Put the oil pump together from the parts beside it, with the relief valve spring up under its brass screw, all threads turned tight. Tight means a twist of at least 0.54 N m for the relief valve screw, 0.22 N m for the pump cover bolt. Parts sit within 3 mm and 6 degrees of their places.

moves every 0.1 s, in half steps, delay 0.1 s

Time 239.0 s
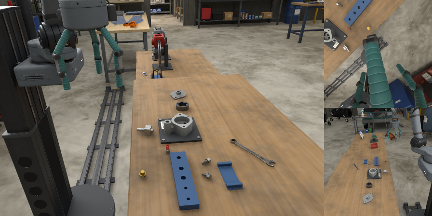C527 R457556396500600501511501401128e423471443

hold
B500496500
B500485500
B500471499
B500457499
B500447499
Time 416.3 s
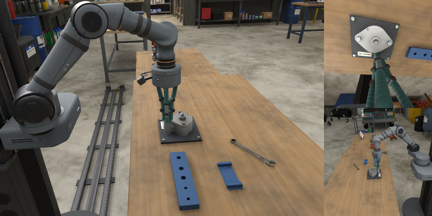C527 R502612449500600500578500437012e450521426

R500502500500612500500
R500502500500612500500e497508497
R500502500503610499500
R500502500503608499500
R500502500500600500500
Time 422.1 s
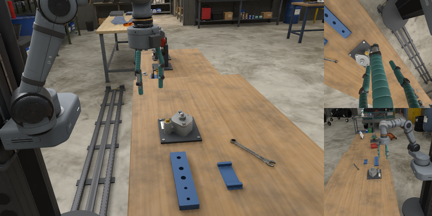C527 R485580448500600500401500484080e433510420

hold
hold
hold
hold
hold
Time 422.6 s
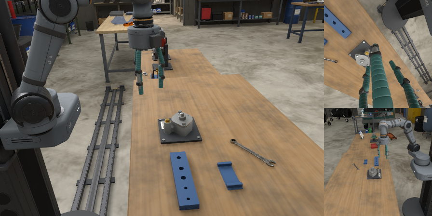C527 R485580448500600500401500484080e433510420

hold
hold
hold
hold
hold
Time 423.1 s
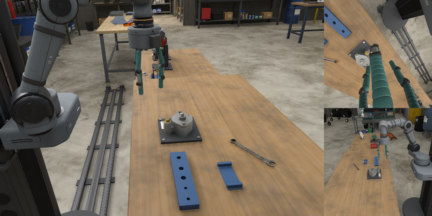C527 R485580448500600500401500484080e433510420

done
